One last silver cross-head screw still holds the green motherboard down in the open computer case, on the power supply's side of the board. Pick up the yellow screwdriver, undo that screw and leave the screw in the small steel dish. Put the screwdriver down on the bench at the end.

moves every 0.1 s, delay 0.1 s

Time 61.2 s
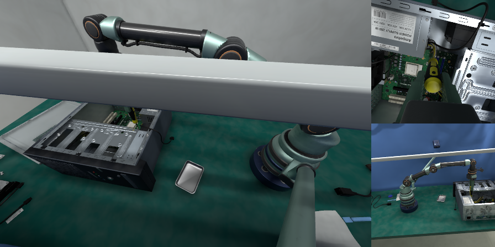C547 R450575340495600501495501400025

hold
hold
R500501499
R500502499
R500503499
hold
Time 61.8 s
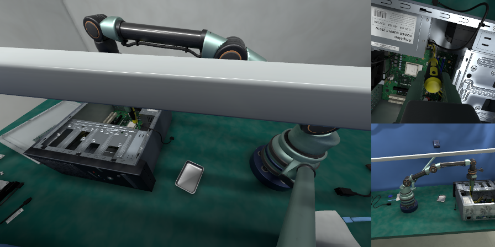C547 R450575340495600501495501400025

hold
R500501499
R499499499
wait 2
R500501500
hold
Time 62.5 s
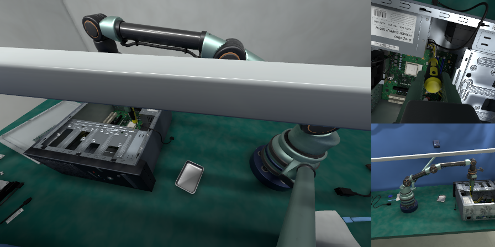C547 R449575340495600501495501400025

R500502500
R500503500
hold
hold
R501504499
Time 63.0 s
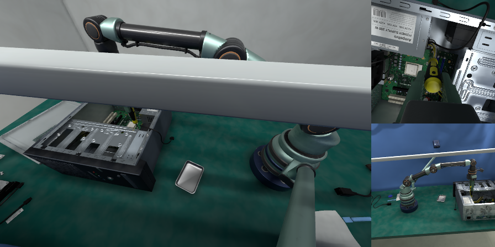C547 R449576340495600501495501400025

R501506499500497500500
R501507499500477499500
R501508500501456499500
R501508500502444499500
R501508500502441499500
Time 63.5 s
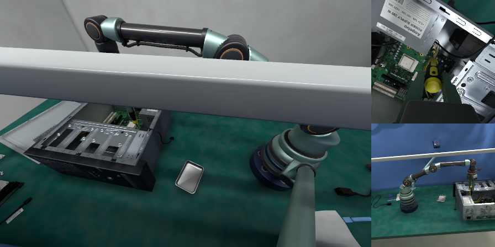C547 R450576340495600501554504416025

R501508500502441499500
R501508500502442498500
R500508500502442498500
R501508500502442499500
R501508500502441499500
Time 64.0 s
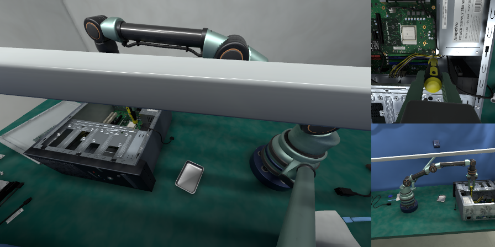C547 R450576340495600501600505506025

R500508500502442499500
R500508501502442499500
R500508500502442499500
R500508500502441499500
R500507500502441499500
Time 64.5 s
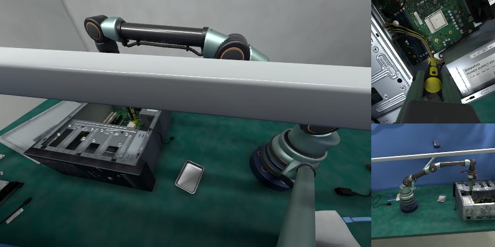C547 R450575340495600501545501589025

R499507500502442499500
R499507500502442499500
R499507500502442499500
R500507499502442499500
R500506499502442499500
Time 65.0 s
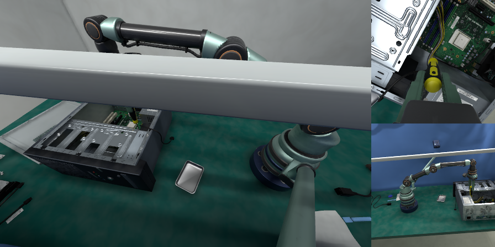C547 R450575340495600501455497589025

R500506499502441499500
R500506499502441499500
R500506499502442499500
R500506499502442499500
R500505499502442499500
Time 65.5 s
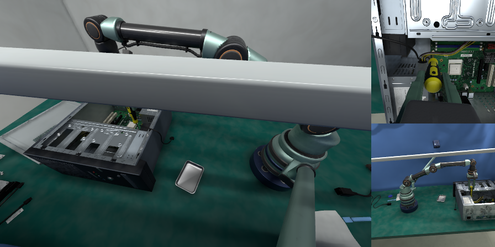C547 R450575340495600501400495505025

R500505499502441499500
R500505499502441499500
R500505499502442499500
R500504499502446499500
R500500499501465499500
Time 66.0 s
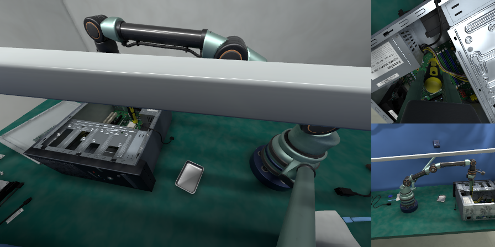C547 R449575340495600501444498417025

R499497499500490500500
R499496499499520500500
R499496499498544500500
R500498499497555501500
R500499499497557501500
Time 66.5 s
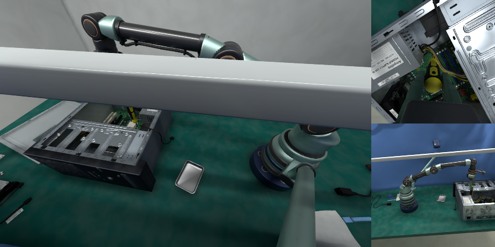C547 R449574340496600501416497446025

R499499500497558501500
R499500500497558501500
R499500500497557501500
R499499499497557501500
R500500499497558500500
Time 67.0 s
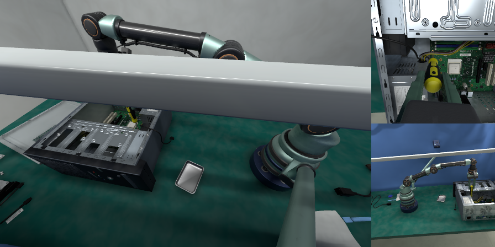C547 R449574340495600501416495555025

R500500499497558500500
R500500500497557500500
R500500500497557500500
R501501500497558500500
R501501500497558501500
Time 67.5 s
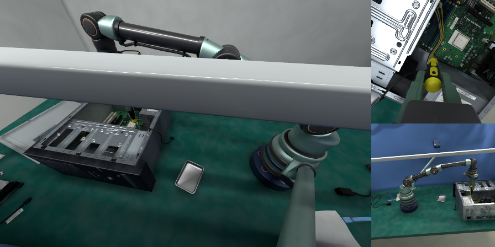C547 R449574340496600501495499600025

R500500500497558501500
R500500500497558501500
R500500499497557501500
R500499499497557501500
R500499500497558500500
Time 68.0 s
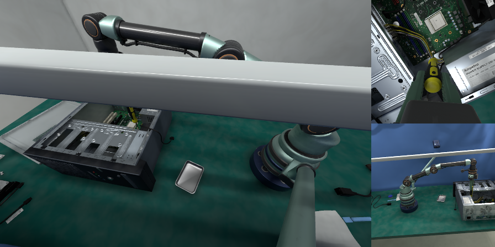C547 R449574340496600501589503545025

R500500500497558501500
R500500500497557501500
R500500499497557501500
R500501499497558501500
R500500499497558501500
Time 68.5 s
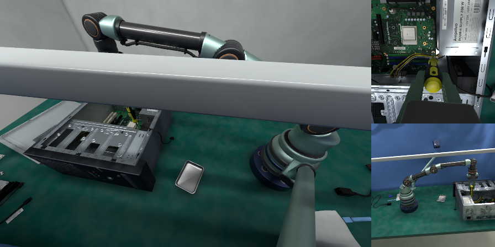C547 R449574340495600501583505445025

R500500499497557501500
R500500499497557500500
R500500499497558500500
R500501500497554501500
R500502500498534501500
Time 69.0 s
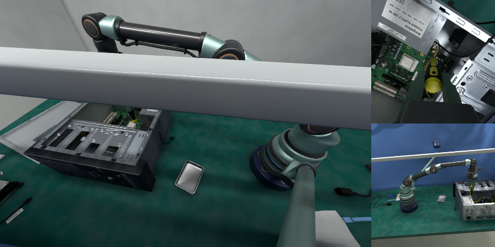C547 R449575340495600501507502400025

R500502500499513500500
R500503499
hold
R500504499
hold
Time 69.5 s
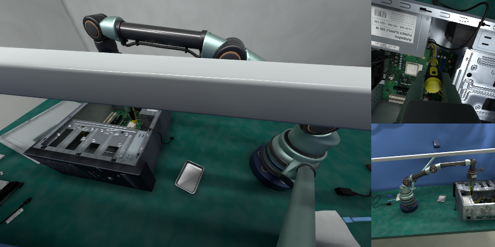C547 R449575340495600501495501400025

hold
hold
R500502499500477500500
R500502500502453500500
R500502500502443499500
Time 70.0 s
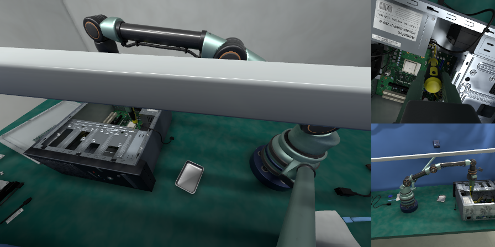C547 R449575340495600501526503404025

R500502500502442499500
R500502500502442499500
R500502500502441500500
R500503500502441500500
R500503500502441499500
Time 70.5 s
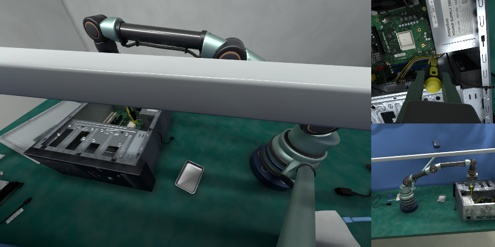C547 R449575340495600501597505474025

R500504500502441499500
R500504500502442500500
R500504500502442500500
R499504500502441499500
R499504500502441499500
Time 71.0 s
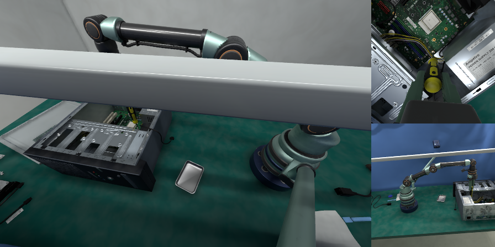C547 R449575340495600501571502571025

R500504500502441500500
R500504500502442500500
R499504500502441499500
R499504500502441499500
R499504499502441500500
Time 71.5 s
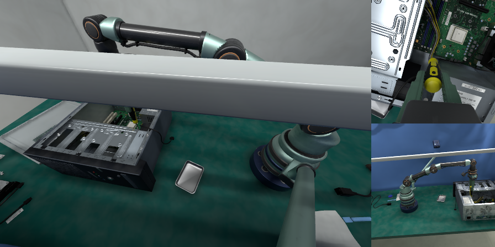C547 R449575340496600501464497593025

R500504499502441500500
R500504499502441500500
R499504499502442499500
R499504499502442499500
R500504499502441500500
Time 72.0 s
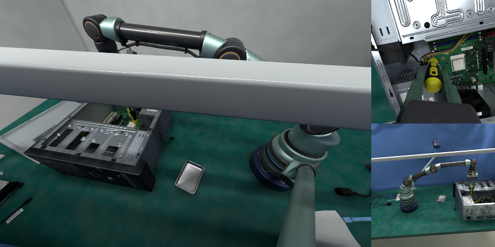C547 R449575340496600501401495516025

R500504499502441500500
R500504499502441499500
R500504499502441499500
R500504499502442499500
R500503499502445499500
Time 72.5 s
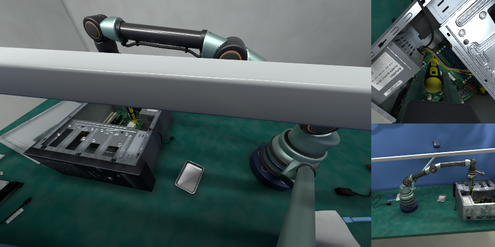C547 R449575340495600501429498429025

R500500499501464500500
R499497499500489500500
R499496499498520500500
R499497499497544500500
R500498500497555501500
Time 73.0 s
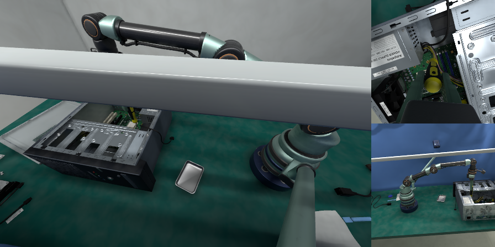C547 R449574340496600501422498437025

R499499500497557501500
R499499500497557501500
R499500499497557501500
R500499499497558501500
R499499500497558501500
